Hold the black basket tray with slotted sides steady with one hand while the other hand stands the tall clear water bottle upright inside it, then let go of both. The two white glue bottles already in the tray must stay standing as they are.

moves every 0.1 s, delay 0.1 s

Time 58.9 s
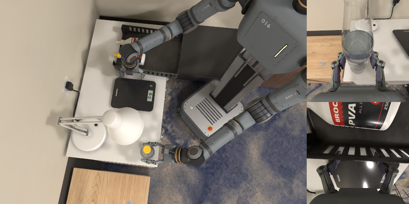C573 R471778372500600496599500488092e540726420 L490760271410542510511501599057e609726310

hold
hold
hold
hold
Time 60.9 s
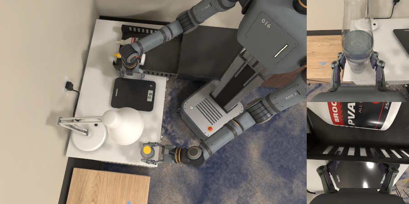C573 R471778372499600496599500488092e540726419 L491761271410542510511500599057e609726310

R502499473 L501499500500500500540
R503499469500500500500 L501499499500500500532
R503498468
R504498468
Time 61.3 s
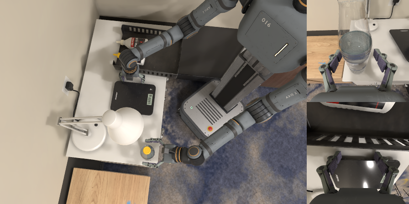C573 R471778365500600496599500488092e540726411 L490761271410542510511501599095e609725310

R503499468 L504498499
R503498469 L516494499
R503498469 L529489497
R504498469 L542485496
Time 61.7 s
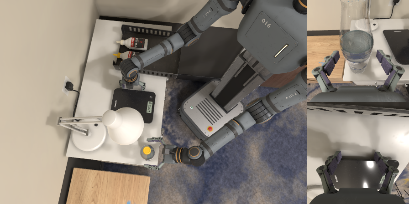C573 R472778354500600497599500488092e540726401 L492760270410542510511501599102e610726311

R504497469 L549482495500501500500
R504498469 L552482496500504500500
R503498469 L553483498500507499500
R503499472 L553485500500509499500
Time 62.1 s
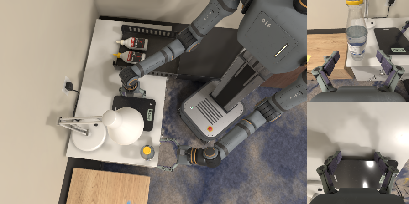C573 R473778344500600497599500488092e540723393 L508755269410542511512501599102e624732313

R503499475 L553486502500511498500
R503498480 L553487504500512498500
R502498483 L554488506500512498500
R502498486 L553490508500510499500
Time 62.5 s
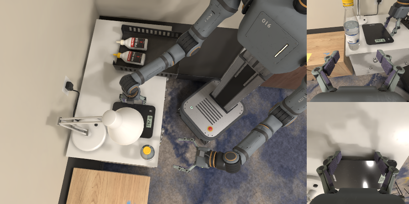C573 R473778336500600497599500488092e539721386 L526750269413545521524501597102e640734308

R502497491 L550491509500509499500
R502487501500499501500 L542492509501508499500
R501475513501497503500 L533494507501506499500
R499470522504493507500 L520496505
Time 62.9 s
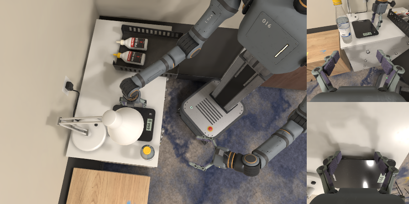C573 R474777333500600497599500488092e539720384 L544747272417546530534501594102e658731301

R498472526507489511500 L510497504500502500500
R496478524509486513500
R495484522510485514496
R495488520511485514500
